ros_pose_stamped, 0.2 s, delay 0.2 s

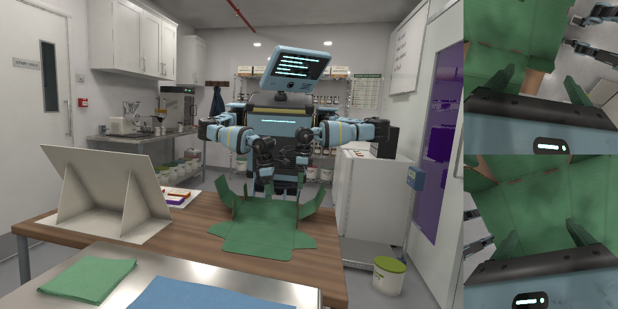R 508 12 927, 1 21 -98, 100 -1 0, 96. L 400 128 963, -1 1 -100, -100 1 1, 100. Base. Camera 1628 86 1280, -96 -21 -17, -22 97 4
right_pose: {position: {x: 0.5080, y: 0.0122, z: 0.9269}, orientation: {x: -0.707, y: -0.699, z: -0.075, w: 0.072}}
right_gripper: {position: 0.0964}
left_pose: {position: {x: 0.4000, y: 0.1275, z: 0.9634}, orientation: {x: 0.705, y: -0.710, z: -0.005, w: 0.001}}
left_gripper: {position: 0.1004}
base: {forward: 0.0000, left: 0.0000, turn_left: 0.000}

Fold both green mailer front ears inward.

right_pose: {position: {x: 0.5086, y: 0.0122, z: 0.9229}, orientation: {x: -0.708, y: -0.699, z: -0.078, w: 0.072}}
left_pose: {position: {x: 0.3993, y: 0.1263, z: 0.9585}, orientation: {x: 0.705, y: -0.710, z: -0.005, w: 0.001}}
base: {forward: -0.0002, left: -0.0002, turn_left: 0.000}
